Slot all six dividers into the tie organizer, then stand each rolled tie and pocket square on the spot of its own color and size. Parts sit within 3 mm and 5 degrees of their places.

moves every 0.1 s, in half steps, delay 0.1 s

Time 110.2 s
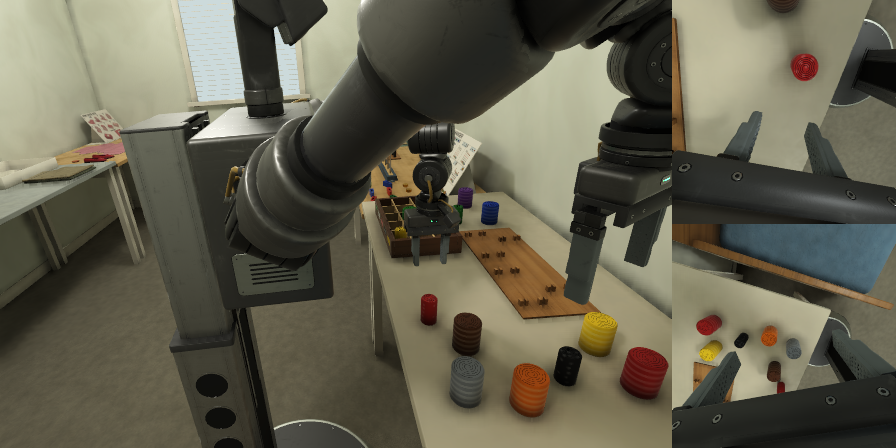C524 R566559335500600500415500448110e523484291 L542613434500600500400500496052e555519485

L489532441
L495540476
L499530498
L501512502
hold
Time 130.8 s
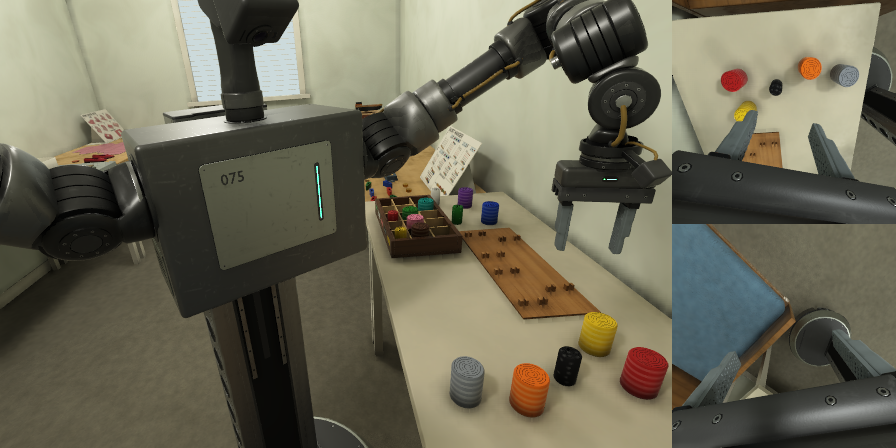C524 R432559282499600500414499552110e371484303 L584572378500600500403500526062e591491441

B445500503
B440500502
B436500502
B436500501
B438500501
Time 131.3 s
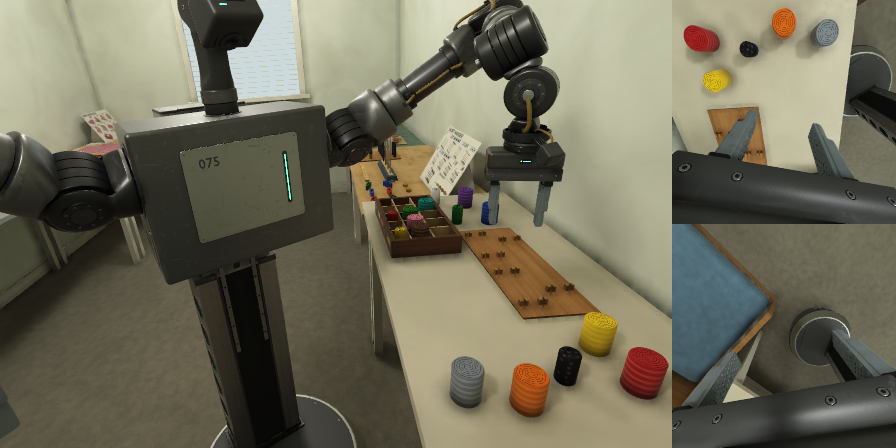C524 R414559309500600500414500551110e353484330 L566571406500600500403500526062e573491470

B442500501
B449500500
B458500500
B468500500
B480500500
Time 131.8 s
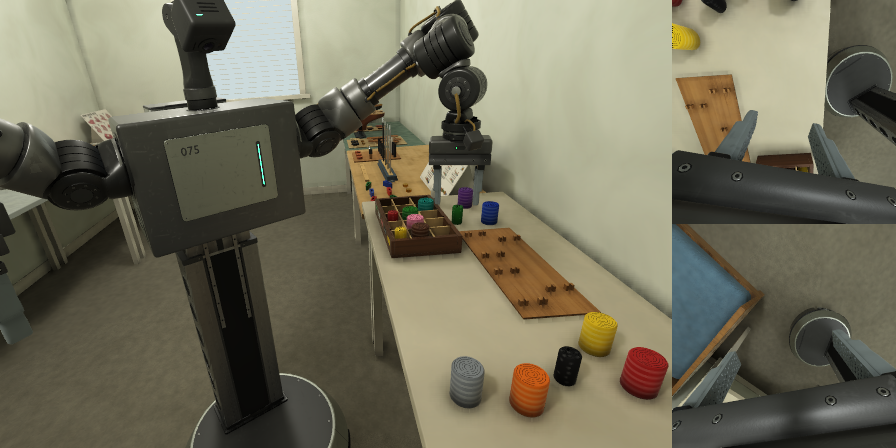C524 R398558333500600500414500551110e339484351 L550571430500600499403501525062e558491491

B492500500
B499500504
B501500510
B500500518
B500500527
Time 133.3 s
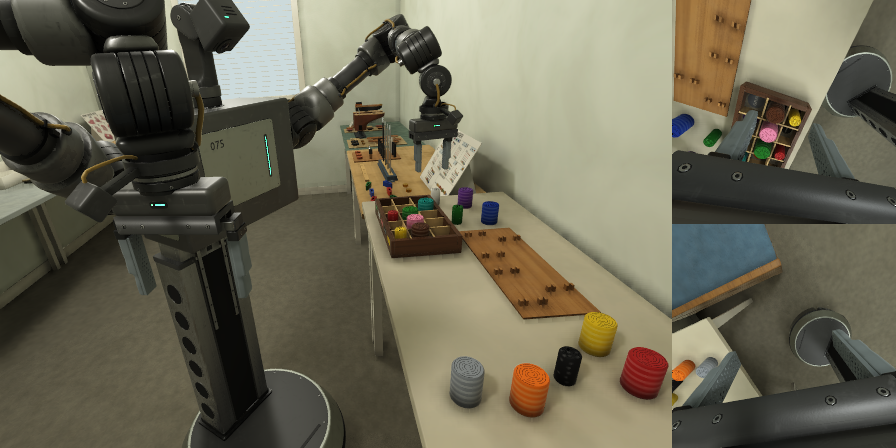C524 R460559342500600500400500508110e403484332 L552571497500600500402500479062e530491558

B500500582
B500500582
B500500582
B500500579
L498498501 B500500577
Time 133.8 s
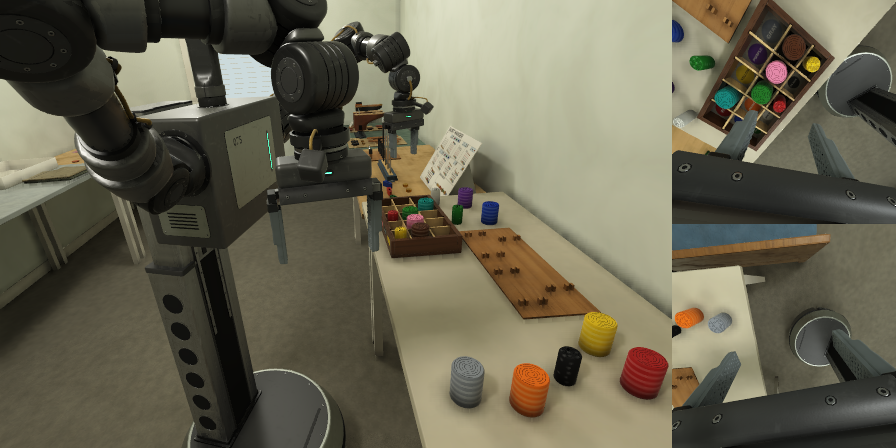C524 R498559363500600500403500477110e447484335 L538571539500600500413500450062e498491590

B500500572
B500500569
B500500564
B499500557
B499500551
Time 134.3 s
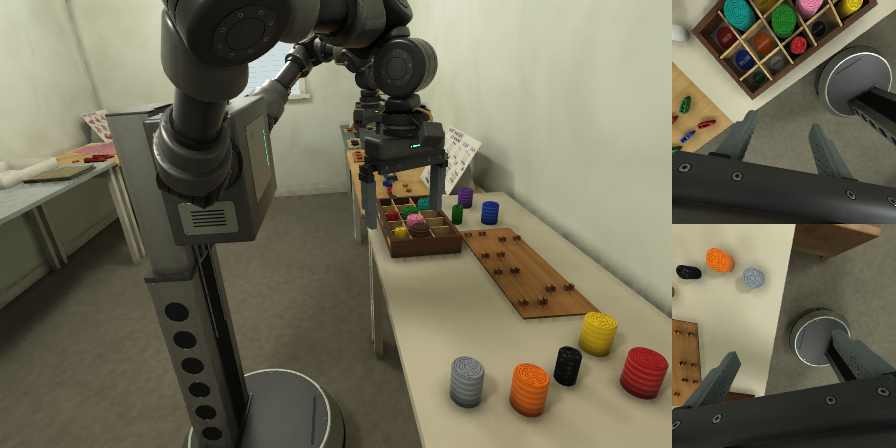C524 R523559389500600500412500452110e480484348 L516571569500600500429500429062e466491608

L499500498 B500500544
B500500538
R501500498 B500500530
L501500498 B500500521
R499500496 B500500512
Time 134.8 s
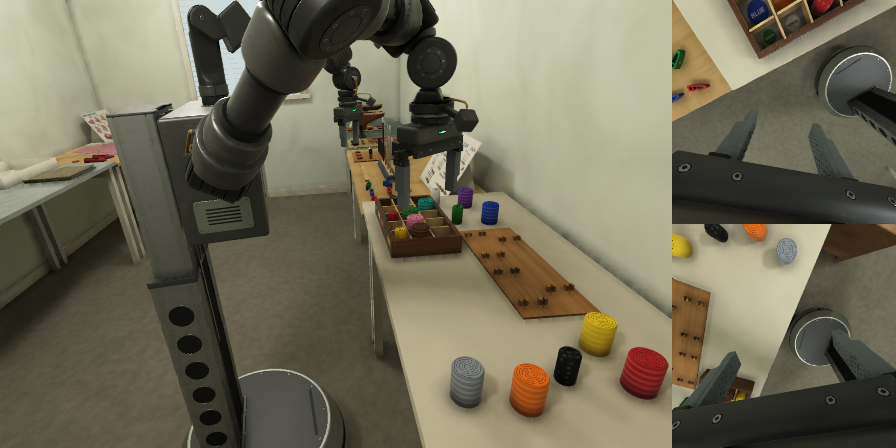C524 R534558406500600500420500440110e496484358 L501571583500600500441500420062e447491614

L501498498500502500500
L501498498
hold
hold
hold
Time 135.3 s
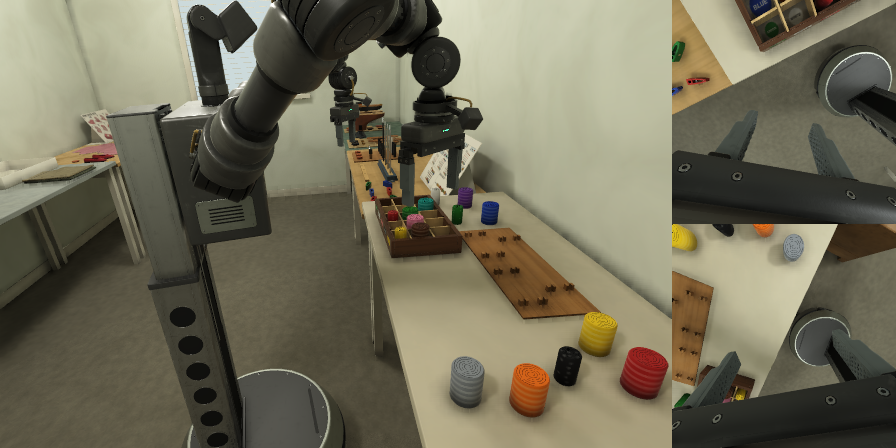C524 R535559407500600500421500439110e497484359 L500571584500600500441500419062e446491614

hold
hold
R503518489500508500460
R506536477500516500500
R508558464500524500500
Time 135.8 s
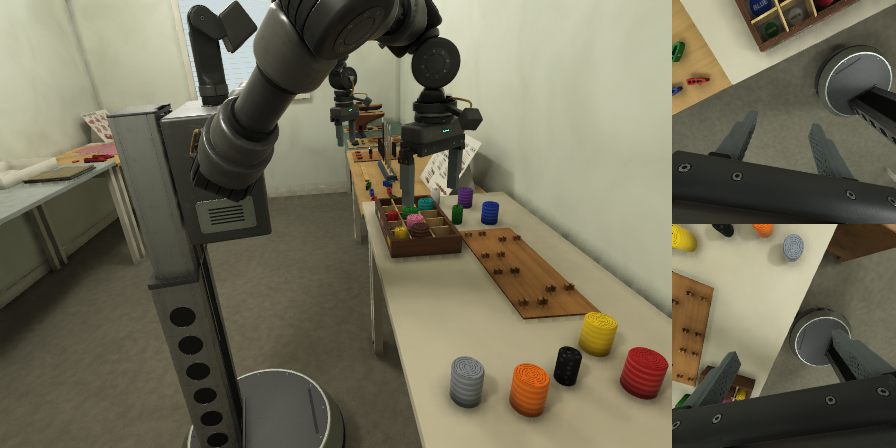C524 R535561406500600500419500442099e497486357 L500571584500600500441500419062e447491614

R512574455500532500500
R514582448500536500500
R514582448500536500500
R512582449500534500500e503552466
R513582451499534498500e499550469
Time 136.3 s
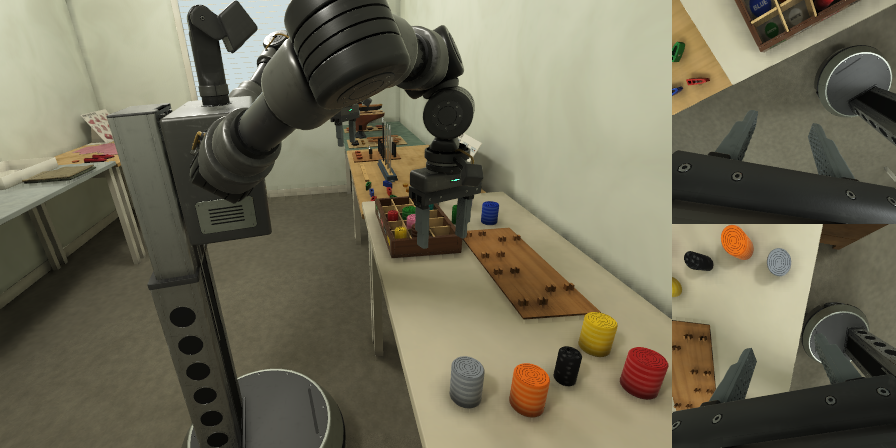C524 R539580394499600500406499467070e500500348 L500571584500600500441500419062e447491614

R513582451499536498500e500552471
R512582449499536498500e501554473
R512582449500536500500e501560473
R512582449500536500500e501566475
R513582451500536500500e499570473
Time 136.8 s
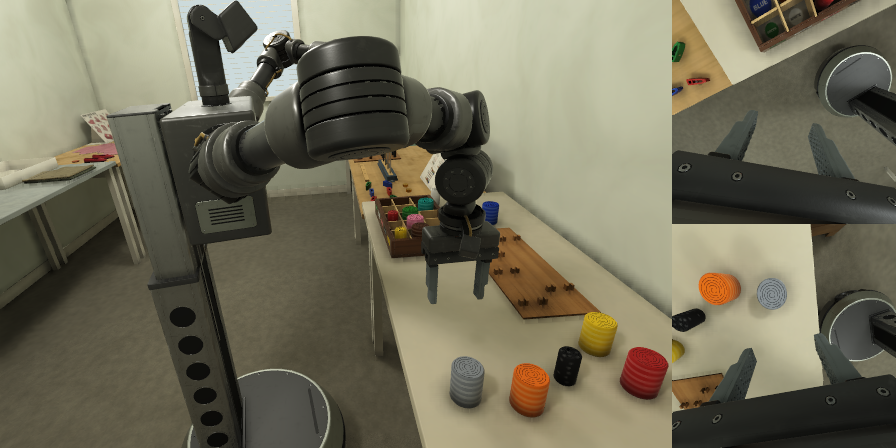C524 R542602381499600500400499498070e500515341 L500571584500600500441500419062e446491614

R513576452499532498500e498564480
R509564460499526498500
R506544471499516498500
R504522486499508498500
hold
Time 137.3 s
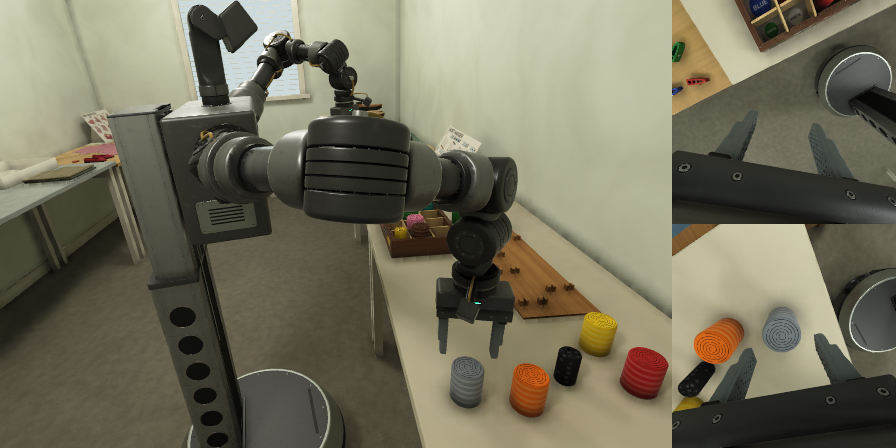C524 R545618371500600500402500521070e500526337 L500571584500600500441500419062e447491614

R500500500500500500500
hold
hold
R500518500
R501534502e506524500
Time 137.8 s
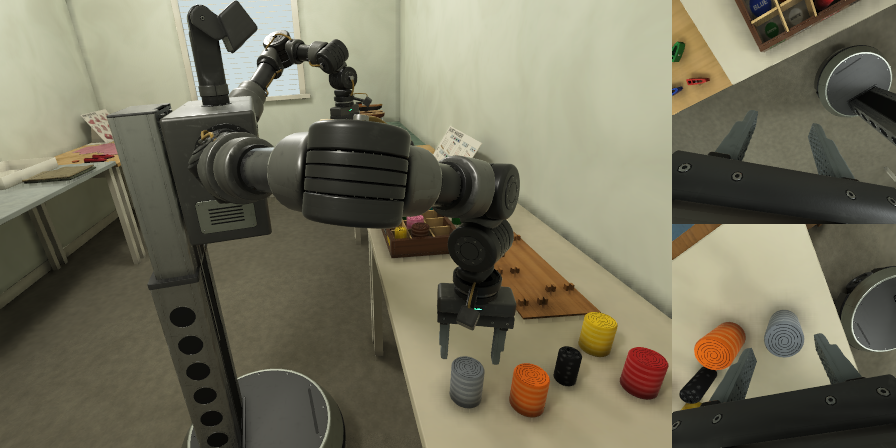C524 R545620371500600500402500521070e500526337 L500571584500600500441500419062e447491614

R501544502e505538496
R500540500e503530497
R499528498e504518501
R500514500e502508501
Re500506500
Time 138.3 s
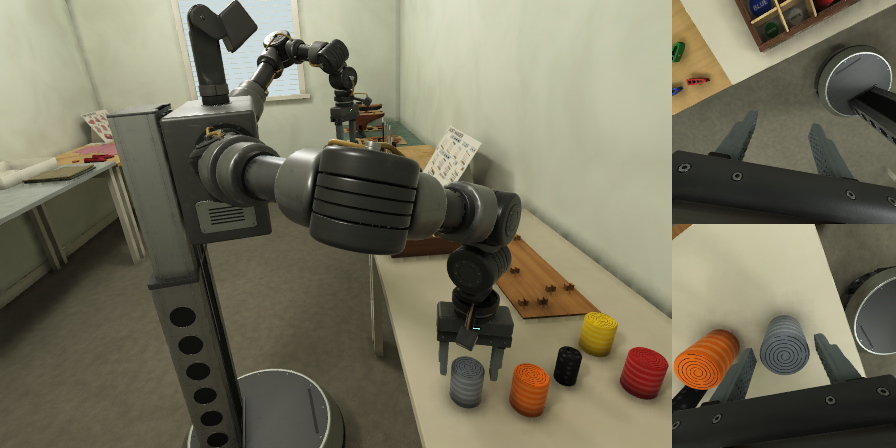C524 R545628371500600500402500521070e501532338 L500571584500600500441500419062e447491614

hold
hold
R500500500500500500479
hold
hold
hold
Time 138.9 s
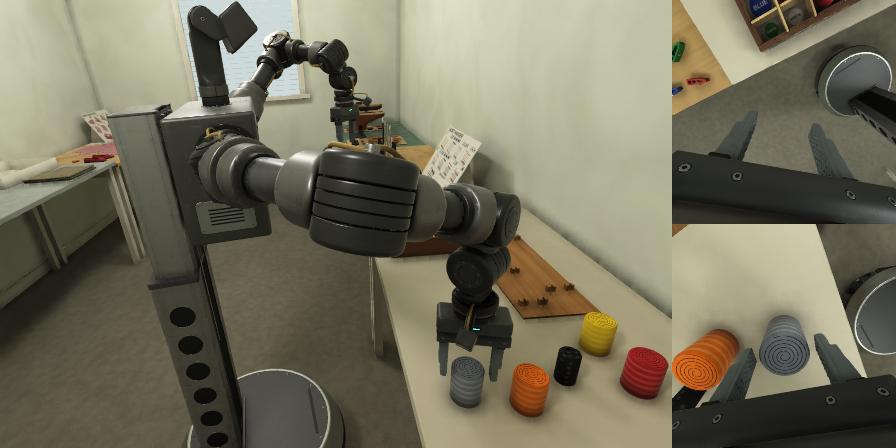C524 R545628371500600500402500521057e501533338 L500571584500600500441500419062e446491614

hold
hold
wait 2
R498476501
R499448504
R504422522500502500500
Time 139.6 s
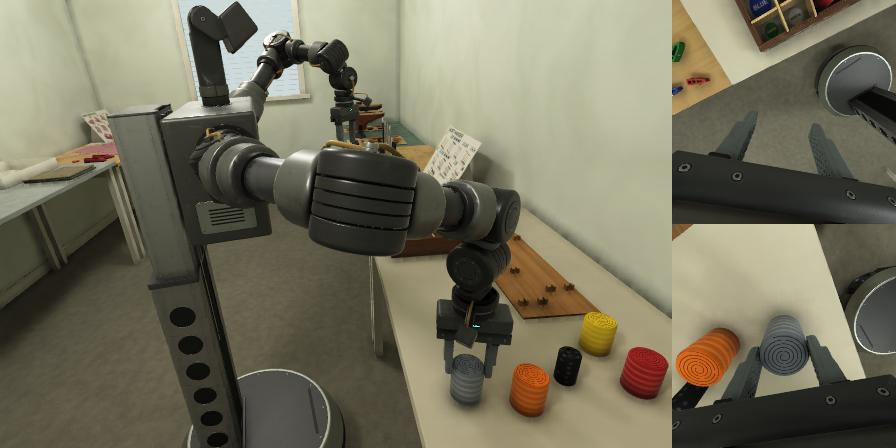C524 R545623371500600500402500521053e500531337 L500571584500600500441500419062e446491614

R509412545500504500500
R513424573500506500500
R517442595501510502500e551450554
R518466607501512502500e563446574
R520480613500512500500e565456581
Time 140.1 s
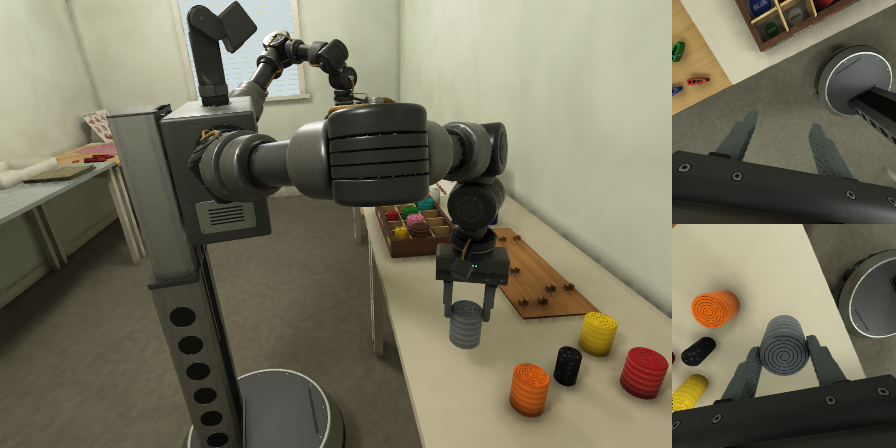C524 R548606390500600500404500528053e509520347 L500571584500600500441500419062e447491614

R520490613500512500500e564474584
R520496613500512500500e560482585
R520500615502514499500
R520500615502514499500
R519498615500512500500
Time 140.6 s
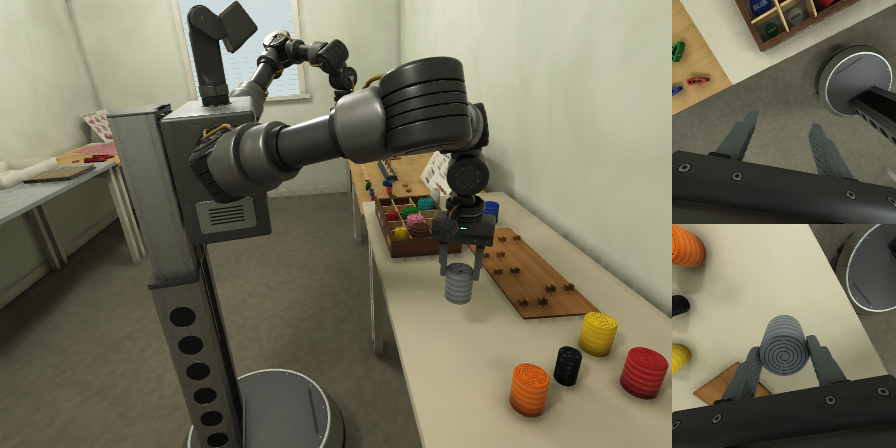C524 R553605420500600500408500539053e525515370 L500571584500600500441500419062e447491614

R519498615500512500500
R520500615500512500500
R520500613502512499500e530498604
R520500613501512498500
R520498613499512498500
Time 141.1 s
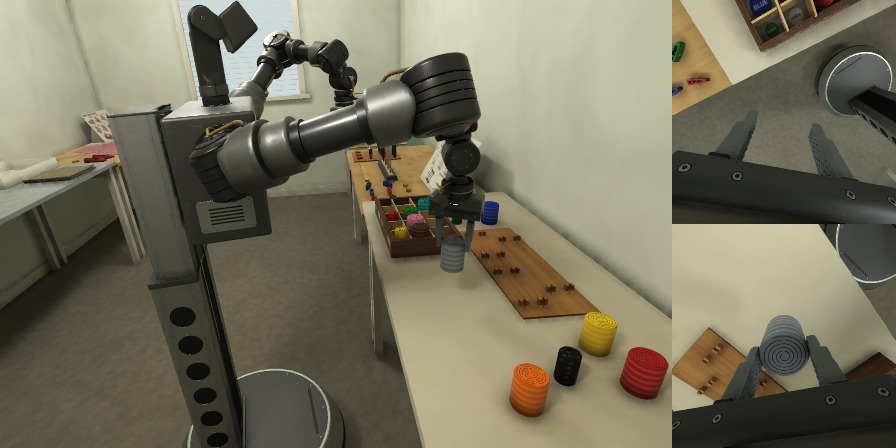C524 R558605449500600500413500549053e534515397 L500571584500600500441500419062e447491614

R520500615500512500500
R520500613500512500500
R520500613502512499500
R520498615501512498500
R519498615499512498500
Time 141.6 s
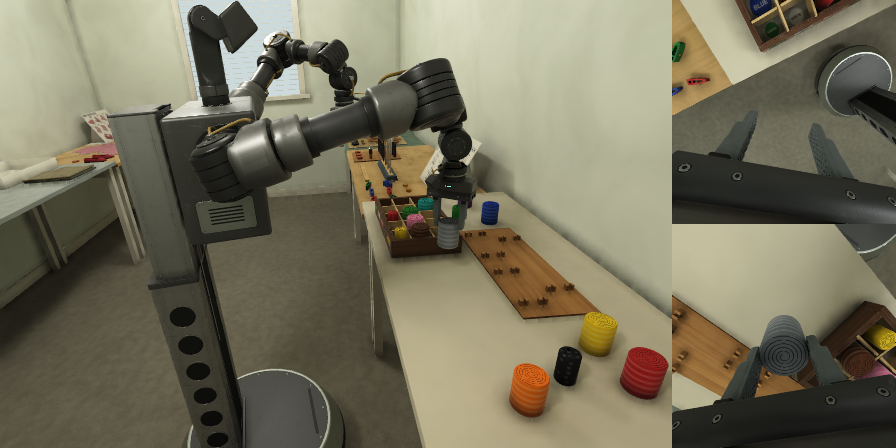C524 R564605479499600500419500558053e535518427 L500571584500600500441500419062e447491614

R519500615499512498500
R520500613500514500500
R520502605500512500500e441534648
R517500589501510498500e435530629
R514496565e444532595
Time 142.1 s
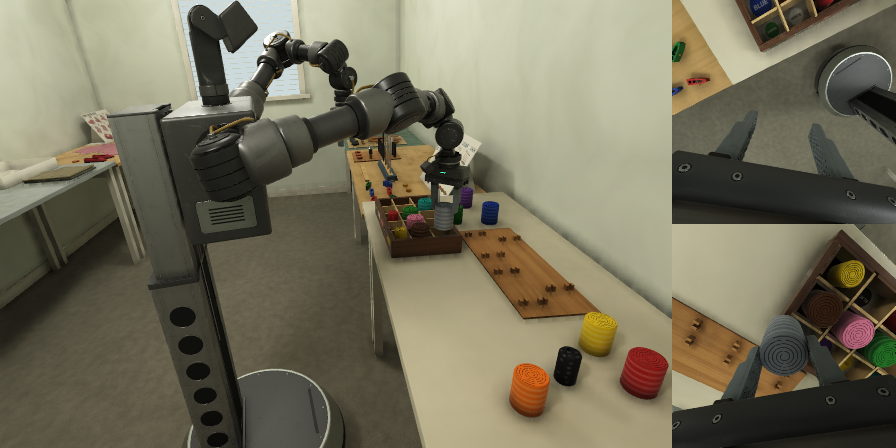C524 R568606507499600500425499567053e522526464 L500571584500600500441500419062e447491614

R509496533e469522551
R505498509e490508515
hold
R501500498500502500500
hold
